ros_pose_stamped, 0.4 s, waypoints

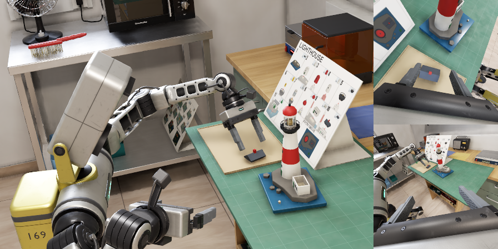R 304 -285 279, 43 80 -42, 89 -46 5, 110. L 523 316 70, 29 -51 -81, -87 -50 0, 71. Base. Camera 334 -1180 927, 0 89 -46, 99 -5 -10
right_pose: {position: {x: 0.3040, y: -0.2849, z: 0.2785}, orientation: {x: -0.712, y: -0.450, z: -0.471, w: 0.262}}
right_gripper: {position: 0.1100}
left_pose: {position: {x: 0.5229, y: 0.3156, z: 0.0699}, orientation: {x: 0.824, y: -0.475, z: 0.268, w: 0.156}}
left_gripper: {position: 0.0714}
base: {forward: 0.0000, left: 0.0000, turn_left: 0.000}

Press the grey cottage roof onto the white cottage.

right_pose: {position: {x: 0.3044, y: -0.2849, z: 0.2786}, orientation: {x: -0.712, y: -0.450, z: -0.470, w: 0.262}}
left_pose: {position: {x: 0.5256, y: 0.3315, z: 0.0639}, orientation: {x: 0.809, y: -0.500, z: 0.263, w: 0.163}}
base: {forward: -0.0001, left: -0.0001, turn_left: 0.000}
